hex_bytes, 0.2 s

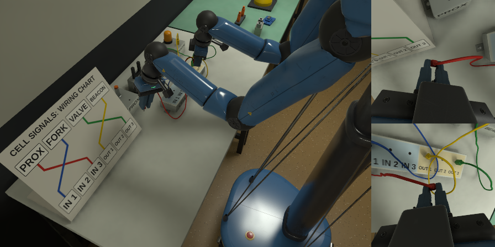R 44 739 974, -12 96 26, 9 -25 96, 12. L -154 741 730, -27 96 -2, 80 23 55, 12. Base. Camera 886, -1 76 65, 100 1 0

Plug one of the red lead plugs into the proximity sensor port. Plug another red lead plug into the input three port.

9367A478B8738FF95EFFFA277CF77B7C19136C9FFF800800800
